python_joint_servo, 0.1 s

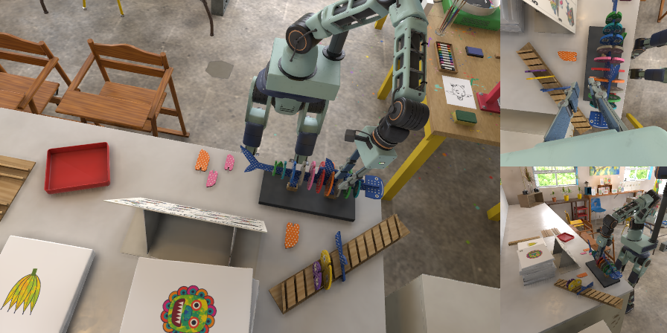R joints -61 40 -54 86 19 68 78, 537 165 238, 8 -23 -97, -95 -32 0, 24. Torso joints 424. Base. Camera 1120 -94 1100, -55 -1 -83, -15 98 9
arm.servo_j([-1.057, 0.693, -0.950, 1.499, 0.327, 1.187, 1.366])
arm.gripper.move(0.024)
torso.move(0.424)
base.move(0.000, 0.000, 0.000)

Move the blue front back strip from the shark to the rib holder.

arm.servo_j([-1.135, 0.655, -1.037, 1.547, 0.312, 1.267, 1.573])
